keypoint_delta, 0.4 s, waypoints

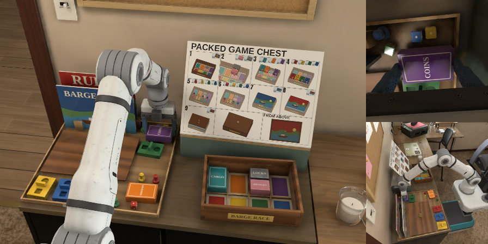R -87 960 1110, 0 100 0, 99 0 -15, 90. Base. Camera 1007, 0 64 77, 100 0 0

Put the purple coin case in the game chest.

R501411492510499507489499494 B500500500
